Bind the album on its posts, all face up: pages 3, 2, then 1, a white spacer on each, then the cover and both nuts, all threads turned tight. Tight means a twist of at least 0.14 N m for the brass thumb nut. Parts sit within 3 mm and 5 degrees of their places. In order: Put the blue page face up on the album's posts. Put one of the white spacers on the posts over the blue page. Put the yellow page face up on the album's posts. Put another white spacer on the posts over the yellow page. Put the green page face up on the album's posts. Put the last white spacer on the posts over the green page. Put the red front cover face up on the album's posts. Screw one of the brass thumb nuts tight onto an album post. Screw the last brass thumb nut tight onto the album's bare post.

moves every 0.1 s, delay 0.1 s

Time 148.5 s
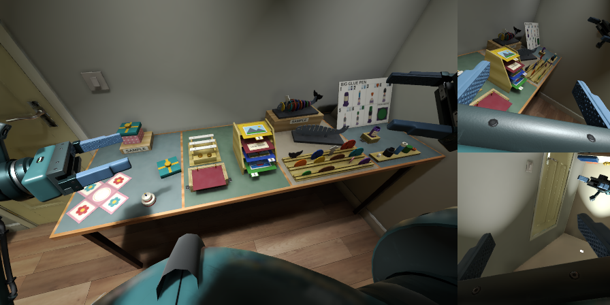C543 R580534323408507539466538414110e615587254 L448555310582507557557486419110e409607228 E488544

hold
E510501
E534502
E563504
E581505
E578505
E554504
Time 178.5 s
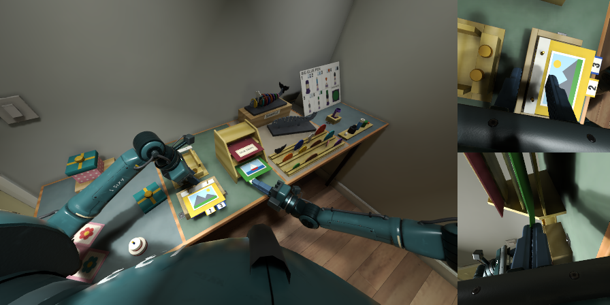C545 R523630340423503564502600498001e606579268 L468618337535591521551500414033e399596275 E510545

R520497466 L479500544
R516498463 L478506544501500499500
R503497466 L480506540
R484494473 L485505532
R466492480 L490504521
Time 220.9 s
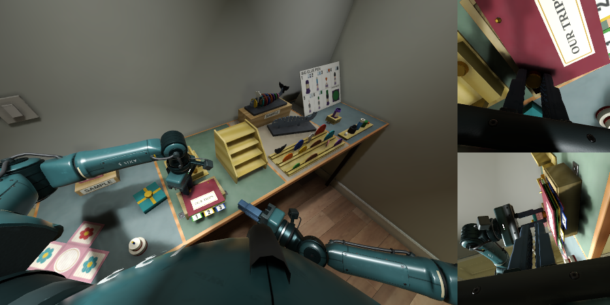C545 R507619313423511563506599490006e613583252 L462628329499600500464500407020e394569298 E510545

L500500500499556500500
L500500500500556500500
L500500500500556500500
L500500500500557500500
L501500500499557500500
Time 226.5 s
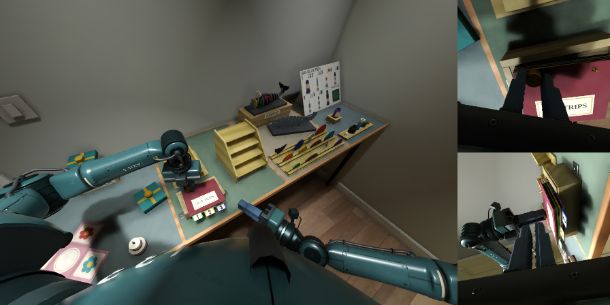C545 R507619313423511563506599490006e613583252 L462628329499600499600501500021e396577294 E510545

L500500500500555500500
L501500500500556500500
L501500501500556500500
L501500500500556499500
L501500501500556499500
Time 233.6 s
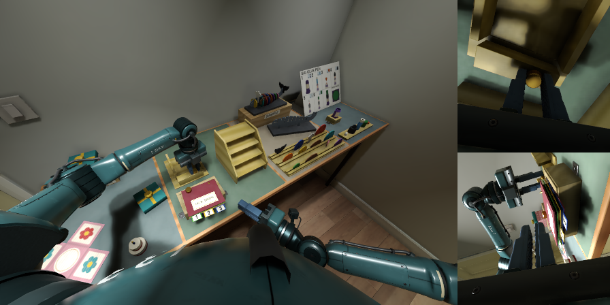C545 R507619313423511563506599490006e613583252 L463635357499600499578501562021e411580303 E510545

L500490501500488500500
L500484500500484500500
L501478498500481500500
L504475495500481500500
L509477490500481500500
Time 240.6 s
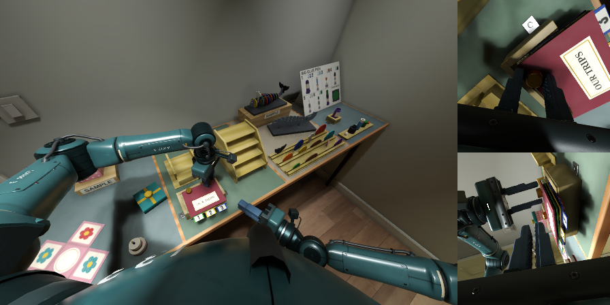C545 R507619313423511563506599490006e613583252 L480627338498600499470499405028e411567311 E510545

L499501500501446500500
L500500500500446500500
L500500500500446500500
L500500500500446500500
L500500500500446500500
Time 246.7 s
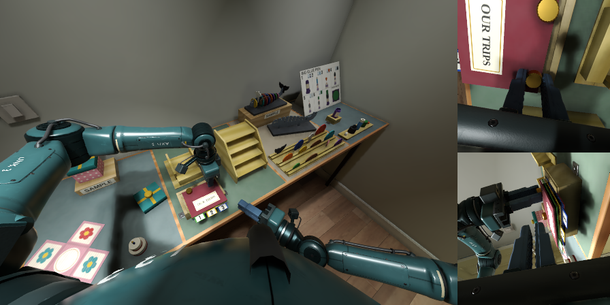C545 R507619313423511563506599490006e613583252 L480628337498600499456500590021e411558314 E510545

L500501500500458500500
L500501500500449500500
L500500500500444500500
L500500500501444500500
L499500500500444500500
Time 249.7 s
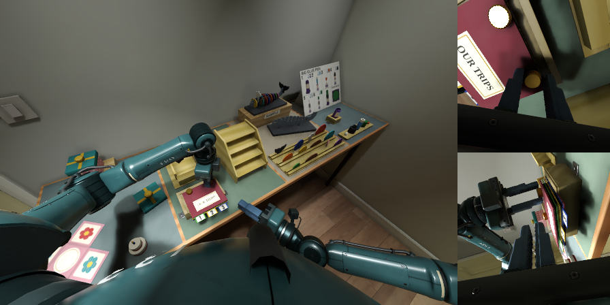C545 R507619313423511563506599490006e613583252 L480628338499600500505500600028e416586301 E510545

L500500500500479501500
hold
hold
hold
L500500500500514499490
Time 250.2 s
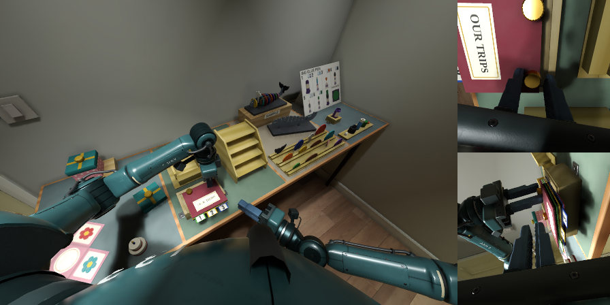C545 R507619313423511563506599490006e613583252 L480628338498600500470500596028e418588300 E510545

L500500500500528499500
L500500500500542500500
L500500500500550500500
L500499500500555500500
L500499500499556500500
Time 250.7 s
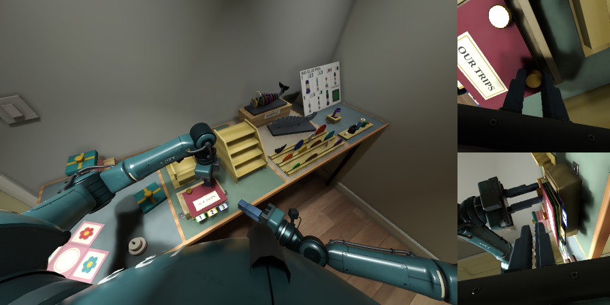C545 R507619313423511563506599490006e613583252 L480628338499600500524500597021e415584302 E510545

L500499500499556500500
L501500501500556499500
L501499500500556499500
L501499500500556499500
L501499500500556500500
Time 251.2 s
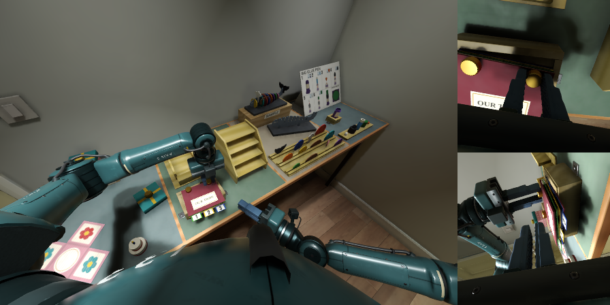C545 R507619313423511563506599490006e613583252 L480628338499600500595501531021e413577306 E510545

L501499501500556500500
L501500501499556499500
L501500501499555499500
L501499501500556499500
L501499501500556499500
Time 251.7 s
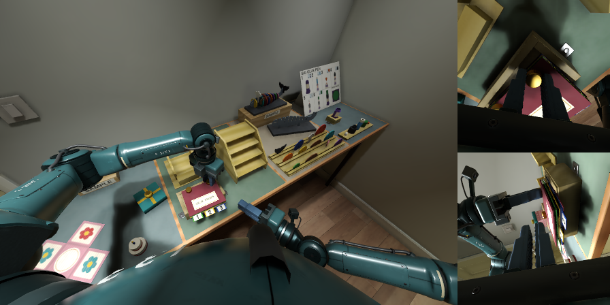C545 R507619313423511563506599490006e613583252 L480628338498600499577501437021e411572308 E510545

L501499501500556499500
L501499500500556499500
L501499500500556499500
L501499501500556499500
L501499501500556500500
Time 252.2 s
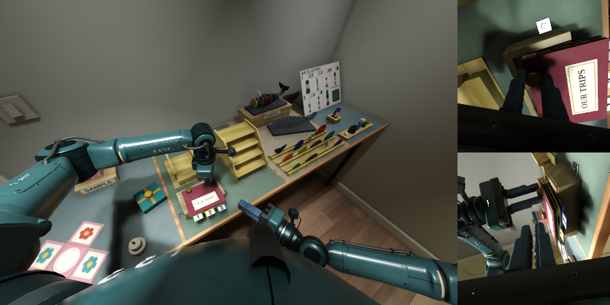C545 R507619313423511563506599490006e613583252 L480628337499600499487499401021e411567310 E510545

L501499501500556500500
L502499500500556499500
L502499500500556499500
L502499501500556499500
L501499501500556500500
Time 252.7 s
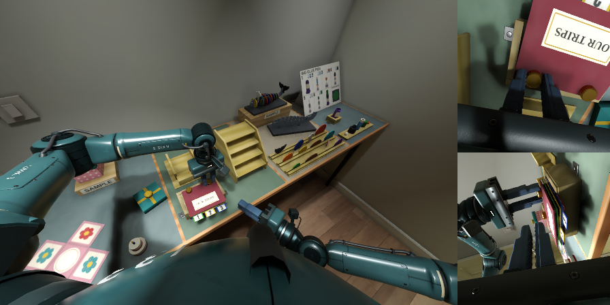C545 R507619313423511563506599490006e613583252 L480628337499600499409498457021e411563312 E510545

L501499501500556499500
L502499501500556499500
L502499501500556499500
L501499501500555499500
L501499501500547499500
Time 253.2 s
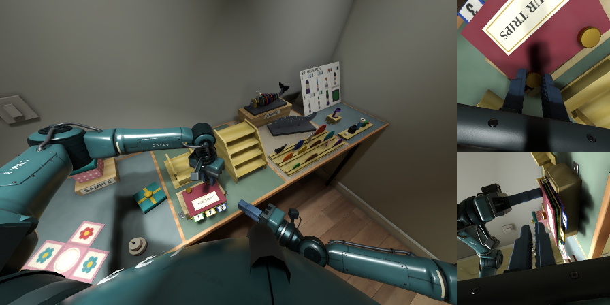C545 R507619313423511563506599490006e613583252 L480628337498600499416499554021e411560313 E510545

L501499501501536500500
L502499501501521500500
hold
hold
hold
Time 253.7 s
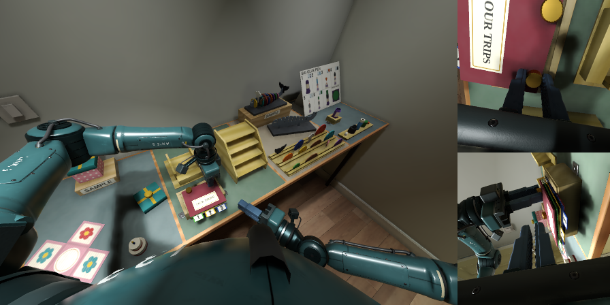C545 R507619313423511563506599490006e613583252 L480628337498600499456500590021e411558314 E510545

L501499501500486499510
L501499501500472499507
L501500501501458500500
L500501500501449501500
L500500500500445500500
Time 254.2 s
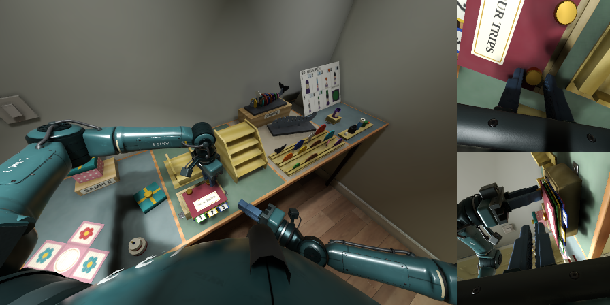C545 R507619313423511563506599490006e613583252 L480628338499600500428499569028e411559313 E510545

L500500500500444500500
L499500500500444500500
L500500500500444500500
L500500500500444500500
L500501500500444500500
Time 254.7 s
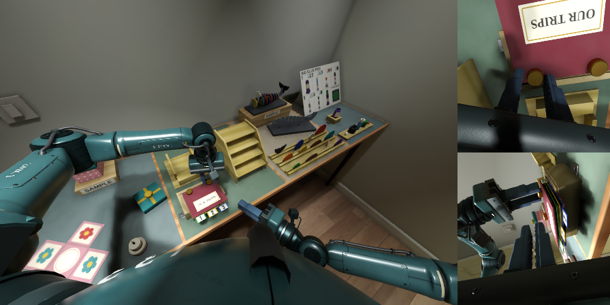C545 R507619313423511563506599490006e613583252 L480628338499600499403499476028e411563312 E510545

L499500500501444501500
L500500500501444501500
L500500500500444500500
L500500500500444500500
L499500500500444500500
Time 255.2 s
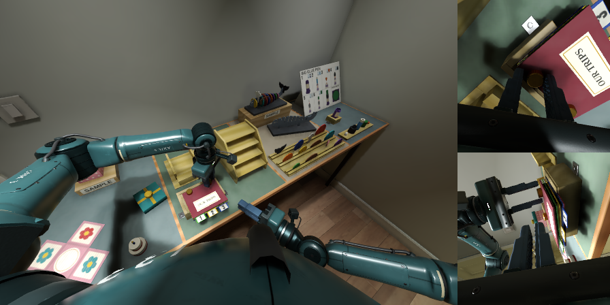C545 R507619313423511563506599490006e613583252 L480628338499600500468499405028e411567310 E510545

L500500499501445500500
L500500500501445500500
L500500500500444500500
L500500500500444501500
L500500500500444501500
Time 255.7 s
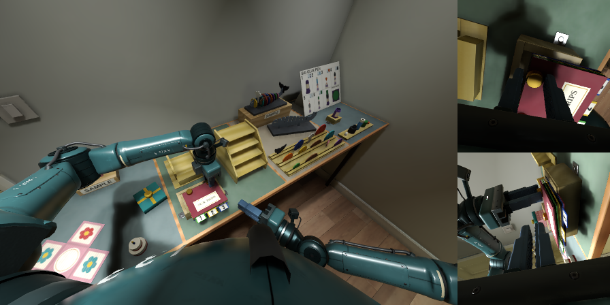C545 R507619313423511563506599490006e613583252 L480628338499600500563500422028e411571308 E510545

L500501500500444500500
L499501500501444500500
L500500500500444501500
L500500500500444501500
L500500500500444500500
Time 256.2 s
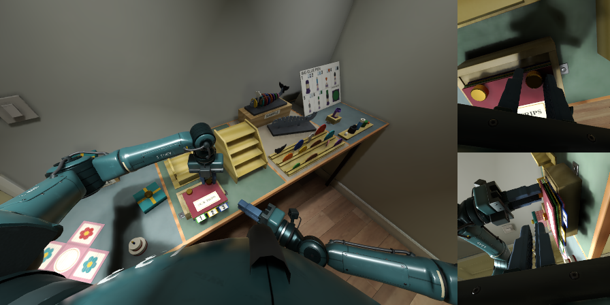C545 R507619313423511563506599490006e613583252 L480628338499600500599501512028e413577306 E510545

L500500500501444500500
L500500500501445500500
L500500500500445501500
L500500500500444501500
L500500500500445500500
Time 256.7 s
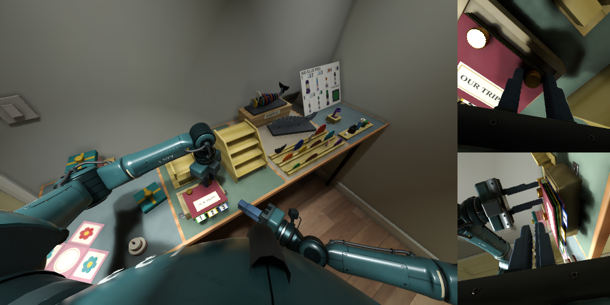C545 R507619313423511563506599490006e613583252 L480628338499600500544501590028e415583303 E510545

L499501500501453500500
L499501499500464500500
L500500500500480500500
hold
L500500500500499501500
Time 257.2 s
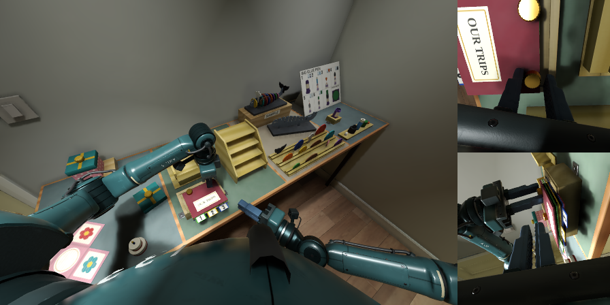C545 R507619313423511563506599490006e613583252 L480628338499600500472500596028e417588300 E510545

L500500500
L500500500500500500500
L500500500500500500486
L500500500
hold
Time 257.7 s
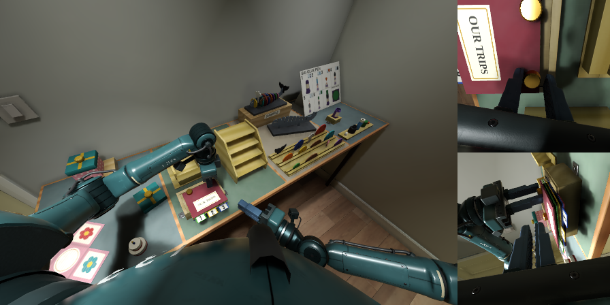C545 R507619313423511563506599490006e613583252 L480628338499600499471500596024e417588300 E510545

hold
L501500500500502499500
L501500500500513499493
L501500500500527500504
L501500500500541500500
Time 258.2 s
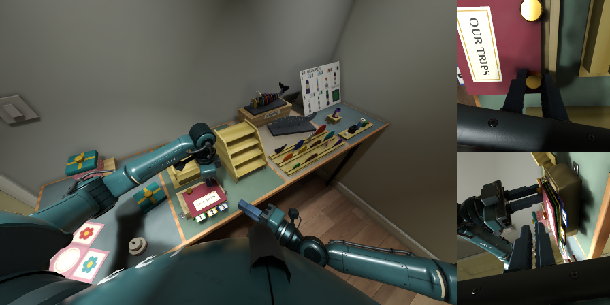C545 R507619313423511563506599490006e613583252 L480628338499600499478500598020e417587300 E510545

L501500500500551499500
L501499500499555499500
L501499500499556499500
L501499501500556499500
L501499500500556499500
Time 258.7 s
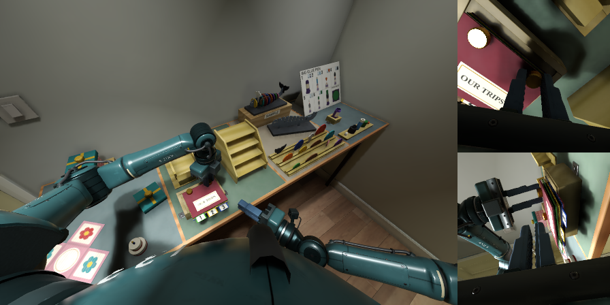C545 R507619313423511563506599490006e613583252 L480628338499600499561501579020e414581304 E510545

L500499500500556500500
L500499500500556500500
L500500500500556500500
L501500500499556500500
L500500500499556500500
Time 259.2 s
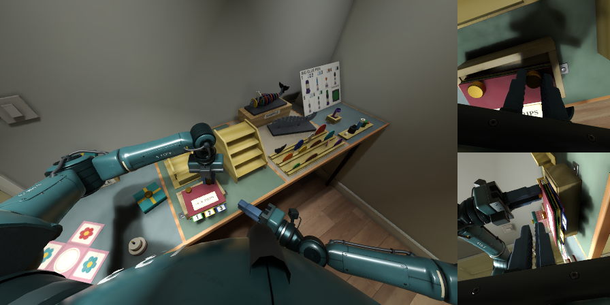C545 R507619313423511563506599490006e613583252 L480628338499600500600501491020e412575307 E510545

L500499501499556499500
L500499501500556499500
L500499500500555500500
L501500500500556500500
L500500500499556500500
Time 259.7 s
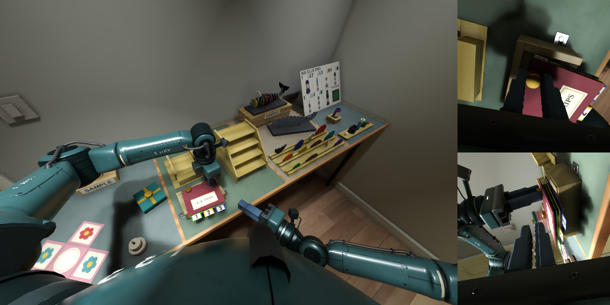C545 R507619313423511563506599490006e613583252 L480628338499600500546500411020e411570309 E510545

L500499500499556500500
L500499500500556500500
L501499500500556499500
L501500500500556499500
L501499501500556500500
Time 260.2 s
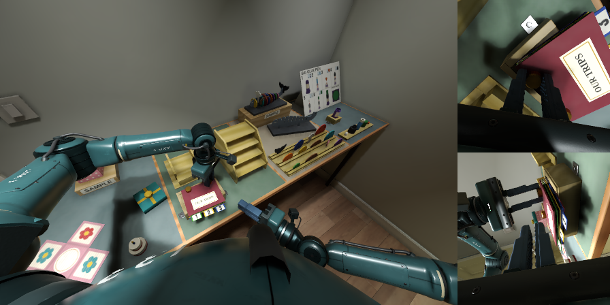C545 R507619313423511563506599490006e613583252 L480628337499600500449499414020e411565311 E510545

L501499501500556500500
L501499501500556500500
L502500501500556499500
L502500501500556499500
L502499501500556499500
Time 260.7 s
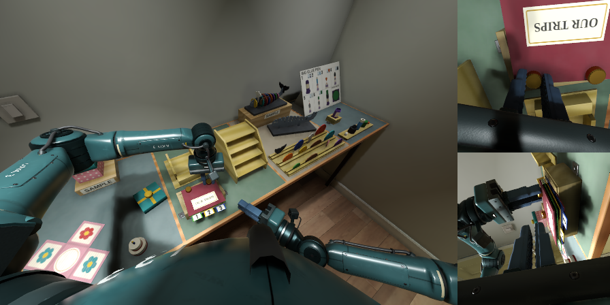C545 R507619313423511563506599490006e613583252 L480628337498600499400498497020e411562312 E510545

L502499501500556499500
L502499502500555499500
L503499501500547499500
L503499501500536499500
L503499501501521499500
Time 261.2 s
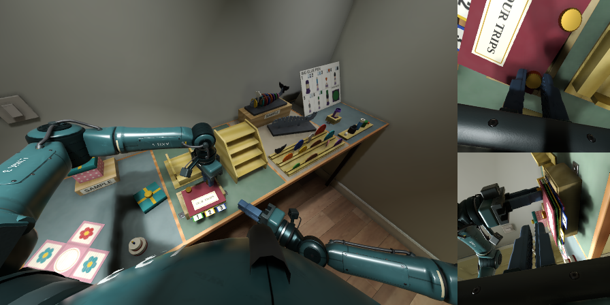C545 R507619313423511563506599490006e613583252 L479628337498600499440499580020e411558314 E510545

hold
hold
L503499502500500499500
hold
hold
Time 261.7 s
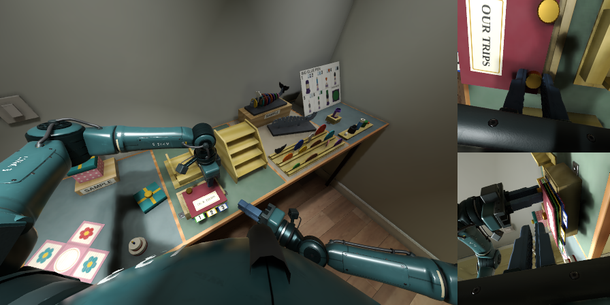C545 R507619313423511563506599490006e613583252 L480628337497600499456500590020e411558314 E510545

hold
L502499502501500498510
L502499502501500498508
hold
hold
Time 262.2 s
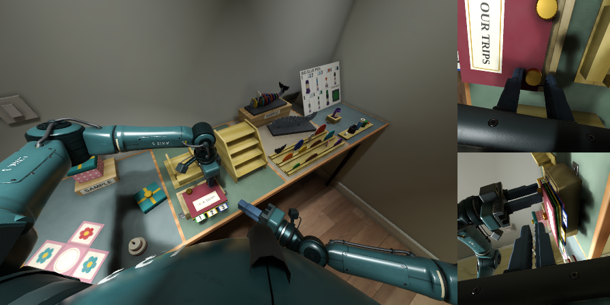C545 R507619313423511563506599490006e613583252 L480628338499600499456500590029e411558314 E510545

L500501499500497500500
L500501500500486500500
L500500500500473500500
L500500500500459501500
L500500499500449501500
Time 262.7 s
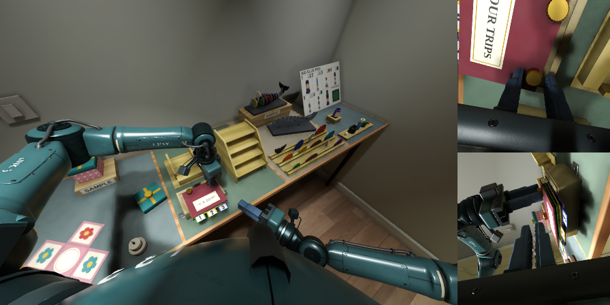C545 R507619313423511563506599490006e613583252 L480628338499600500439500580028e411558313 E510545

L500500500500445500500
L500500500501444500500
L499500500501444500500
L500500500500444500500
L500500500500443500500
